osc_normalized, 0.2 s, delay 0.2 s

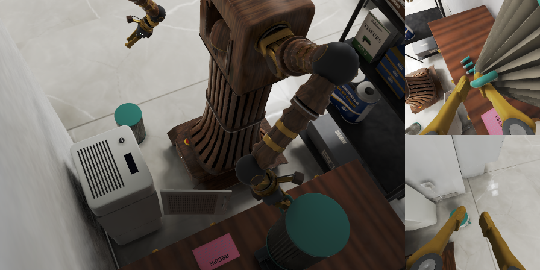R 346 -453 666, 66 -15 -73, -44 -87 -21, 29. L 227 588 1057, -47 31 -83, 24 95 22, 10. Camera 601 771 2050, -23 -41 -88, -90 43 4

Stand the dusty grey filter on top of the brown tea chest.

[0.000, 0.000, 0.000, 0.000, 0.000, 0.000, 0.42, -0.218, 0.064, -0.036, 0.003, 0.003, 0.155, 1.00]
